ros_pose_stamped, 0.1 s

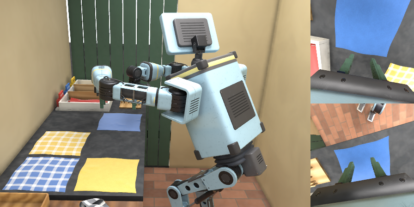R 477 120 910, -2 0 -100, -63 78 1, 49. L 624 242 911, 0 0 -100, -63 78 0, 49. Base. Camera -677 1304 1569, 60 -72 -36, -76 -65 3
right_pose: {position: {x: 0.4767, y: 0.1196, z: 0.9098}, orientation: {x: 0.335, y: -0.942, z: -0.002, w: 0.008}}
right_gripper: {position: 0.0494}
left_pose: {position: {x: 0.6239, y: 0.2415, z: 0.9110}, orientation: {x: 0.335, y: -0.942, z: 0.001, w: 0.000}}
left_gripper: {position: 0.0491}
base: {forward: 0.0000, left: 0.0000, turn_left: 0.000}

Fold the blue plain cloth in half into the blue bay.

right_pose: {position: {x: 0.4756, y: 0.1193, z: 0.9028}, orientation: {x: 0.335, y: -0.942, z: -0.001, w: 0.007}}
left_pose: {position: {x: 0.6232, y: 0.2408, z: 0.9035}, orientation: {x: 0.335, y: -0.942, z: 0.001, w: 0.000}}
